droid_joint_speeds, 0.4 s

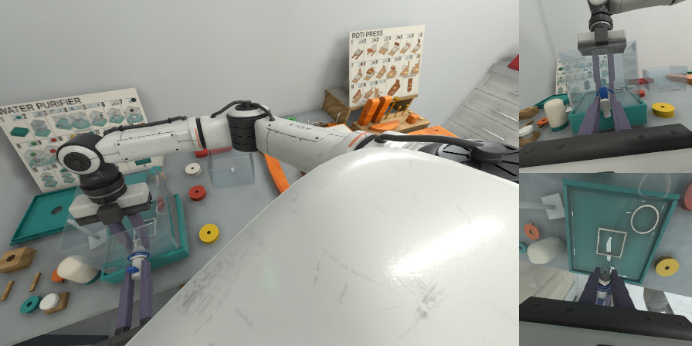R joints 74 12 -81 72 89 -86 -95, 469 10 93, -20 20 -96, -47 -88 -8, 25. L joints -20 24 -36 112 -113 -15 -61, 417 39 90, 88 -48 0, -48 -88 0, 23. Torso joints 384. Base. Head -49 49. Camera 122 -59 570, 44 -50 -75, -75 -66 0

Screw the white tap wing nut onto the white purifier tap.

[0.00, 0.00, 0.00, 0.00, 0.00, 0.00, 0.00, 1.00, -0.03, -0.03, 0.04, 0.00, -0.06, 0.04, -0.16, 1.00, 0.000, 0.000, 0.000, 0.000, 0.00, 0.00]
